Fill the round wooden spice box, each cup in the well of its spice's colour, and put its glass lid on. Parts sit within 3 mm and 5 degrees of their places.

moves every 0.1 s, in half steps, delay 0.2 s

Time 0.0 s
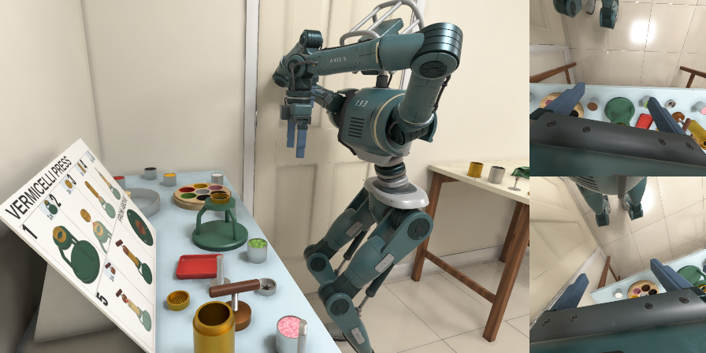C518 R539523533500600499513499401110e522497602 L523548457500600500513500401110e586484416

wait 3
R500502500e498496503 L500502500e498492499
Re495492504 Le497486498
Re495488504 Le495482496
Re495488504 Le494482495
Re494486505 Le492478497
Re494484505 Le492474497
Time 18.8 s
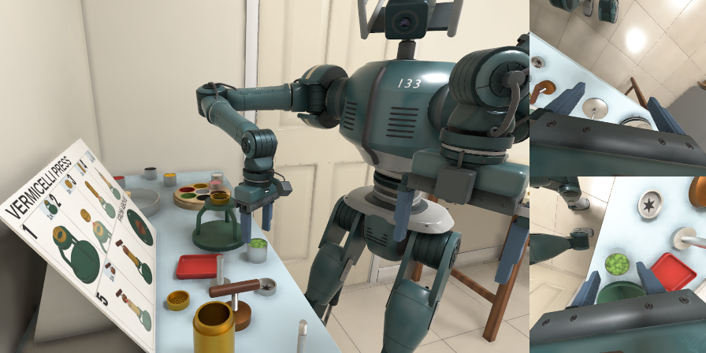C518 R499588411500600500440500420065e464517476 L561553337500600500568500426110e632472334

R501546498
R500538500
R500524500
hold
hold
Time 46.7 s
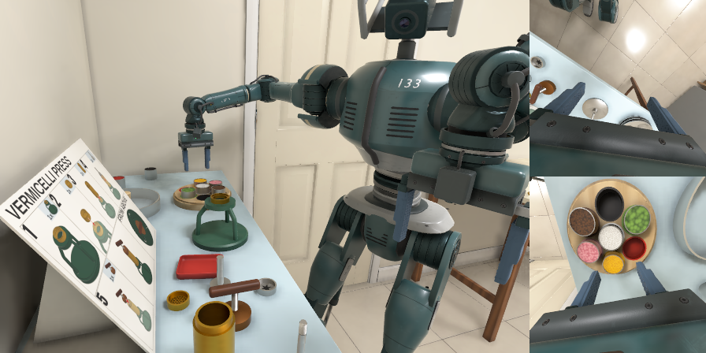C518 R436580517501600500410501456064e502510551 L561553337500600500568500426110e632472334

R417502555502516501500
R432500546500516503500
R454500530500512503500
R479500514502506501500
hold
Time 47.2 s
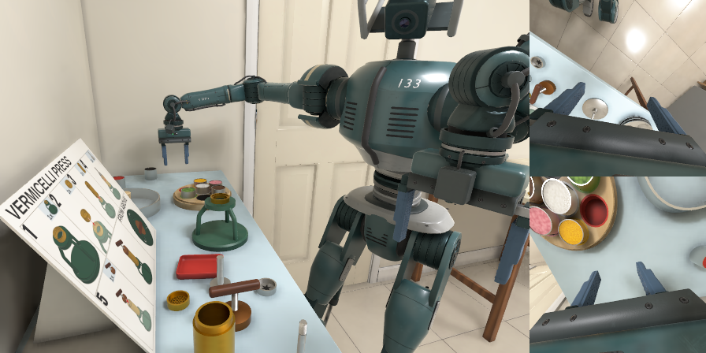C518 R418580529500600499405500468064e490512543 L561553337500600500568500426110e632472334

hold
hold
B500498500
B501493500
R499502502 B503487500
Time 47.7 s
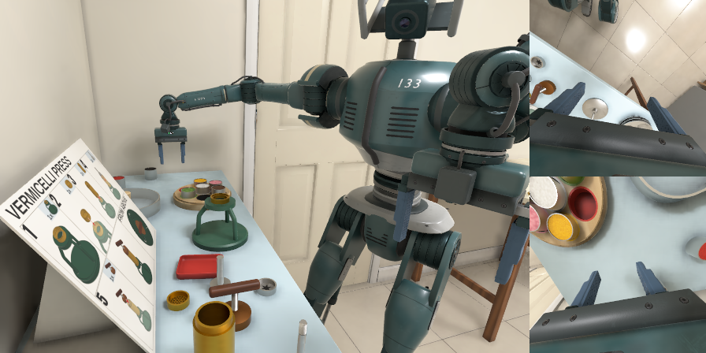C518 R417580530500600500405500469064e490512543 L561553337500600500568500426110e632472334

B505480501
B506474501
B507469501
B508466501
B508465501
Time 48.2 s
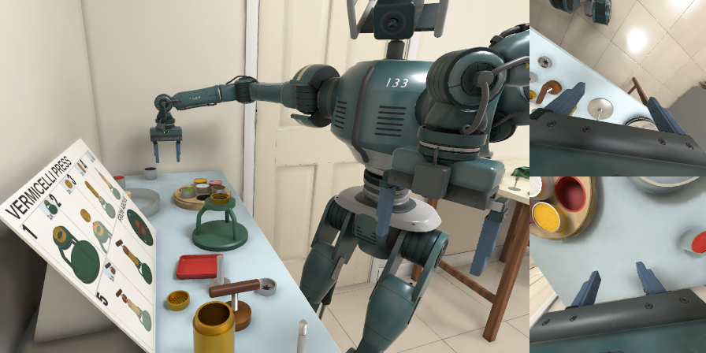C518 R409580535500600500405500469064e480512549 L554553342500600500568500427110e623472341

B508465501
B508468501
B507471501
B505476500
B504482500
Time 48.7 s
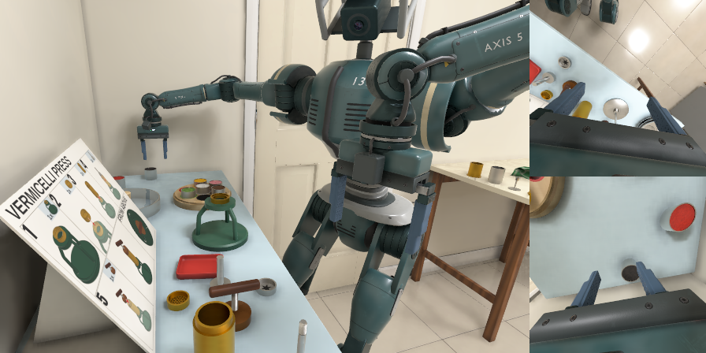C518 R392580546500600500405500468064e465512559 L538553353500600500568500427110e609472351

B503489500
hold
hold
R501498498
hold
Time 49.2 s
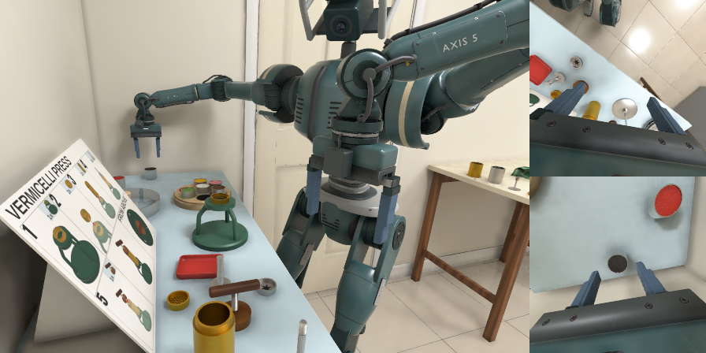C518 R387580549500600500405500468064e460512562 L533553356500600500568500427110e604472354

hold
hold
hold
R499518507
R499540514
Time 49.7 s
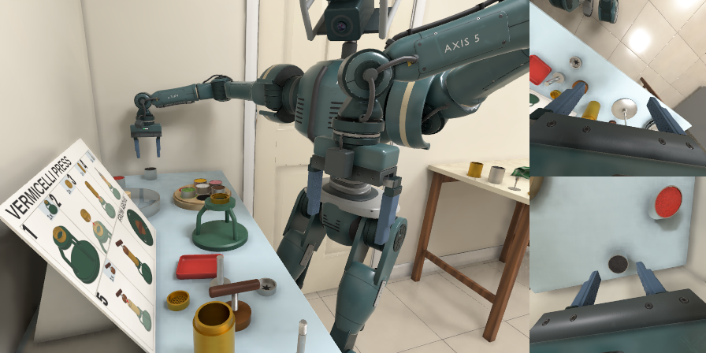C518 R387580549500600500405500468064e461512562 L533553356500600500568500427110e604472354

R500564513
R499574504500500500492
R500566500
R500546500
R500524500
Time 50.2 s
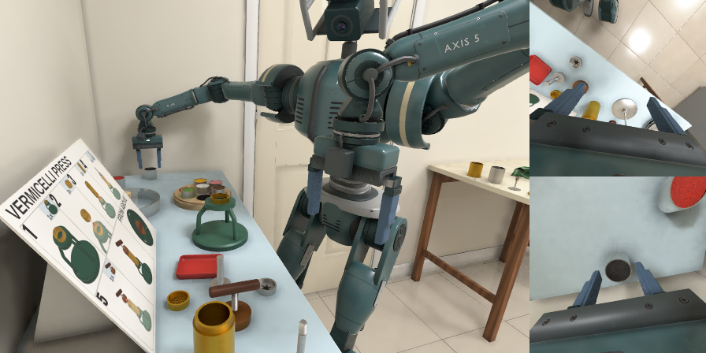C518 R387596551500600500405501468056e457513559 L533553356500600500568500427110e604472354

hold
hold
R500498500500500500460
R500498500500500500460
R500500500500500500460
